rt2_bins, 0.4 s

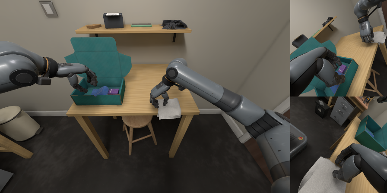R 549 -85 817, 1 -24 -97, -1 97 -24, 21, tips 17 28 123, 25 65 124, 6 66 124, -14 66 121. L 512 243 967, 18 -12 -98, -81 55 -21, 29, tips 17 -24 123, 26 -70 125, 6 -69 125, -15 -69 121. Base. Head 0 42. Camera 134 0 1249, 74 0 -67, 0 -100 0

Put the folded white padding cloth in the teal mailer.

0 127 142 134 151 128 128 197 128 128 128 128 128 128 128 128 128 128 128 128 128 128 128 128 128 128 178 128 128 128 128 128 128 128 128 128 128 128 128 128 128 128 128 128
